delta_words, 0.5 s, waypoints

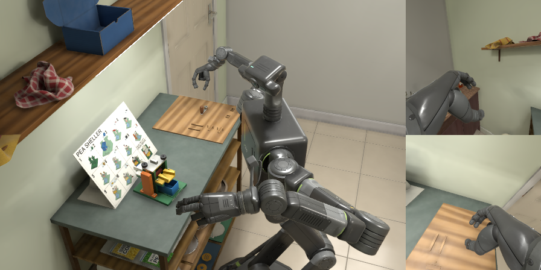R -54 1184 2026, -16 94 -29, -85 2 53, 36, tips 15 22 124, 23 73 126, 6 72 125, -10 40 66, -21 39 59. L -61 874 850, -67 65 35, 73 50 47, 61, tips 15 -8 124, 24 -85 125, 6 -85 125, -10 -40 66, -21 -39 59. Base. Camera 1382, -2 59 80, 100 3 0

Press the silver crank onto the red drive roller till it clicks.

R right 32 down 88 away 73 cw 22 open 1t500500500i500500500m500501500r500500500l500500500 L right 0 open 1t500500500i500500500m500500500r500500500l500500500 B500500500
